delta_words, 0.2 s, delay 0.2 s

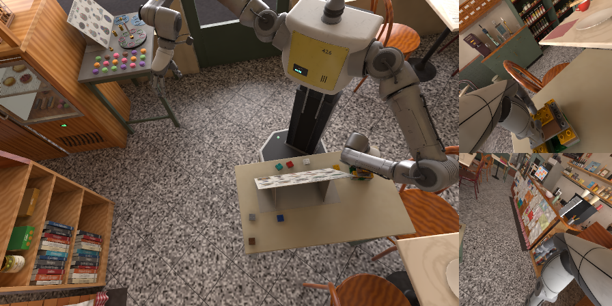R -318 713 698, 0 100 0, -58 0 -82, 104, tips 9 -10 133, 25 112 135, 6 113 135, -11 113 131. L 567 1177 501, 0 100 0, -100 0 6, 5, tips 17 -35 123, 18 -66 124, 7 -48 73, -11 -45 65. Base. Camera 1268, -10 88 46, 99 11 0

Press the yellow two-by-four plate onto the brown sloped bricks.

R right 0m500500500 L left 3 near 1 close 5t500497499i501503499m500500500r500500500 B500500500
